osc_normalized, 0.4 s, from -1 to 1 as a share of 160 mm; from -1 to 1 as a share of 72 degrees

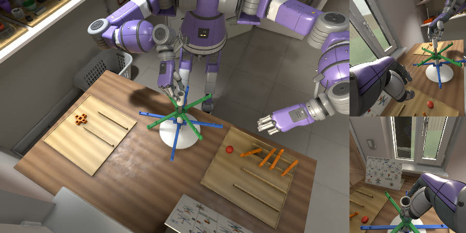R 469 -67 299, 19 50 -84, 94 -34 0, 14, tips 14 25 125, 15 63 125, 7 45 63, -10 43 56. L 565 242 318, -16 -20 -97, -46 88 -11, 24, tips 15 -28 124, 24 -66 125, 6 -66 125, -10 -40 66. Base. Camera 930 -16 918, -51 -8 -86, -14 99 -1

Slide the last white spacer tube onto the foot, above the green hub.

[-0.002, 0.002, -0.341, 0.000, 0.000, 0.000, 1.00, 0.000, 0.000, 0.000, 0.000, 0.000, 0.000, 0.000, 0.000, 0.000, 0.000, 0.000, 0.000, 0.000, 0.000, 0.000, 0.000, 0.000, 0.000, 0.50, 0.000, 0.000, 0.000, 0.000, 0.000, 0.000, 0.000, 0.000, 0.000, 0.000, 0.000, 0.000, 0.000, 0.000, 0.000]
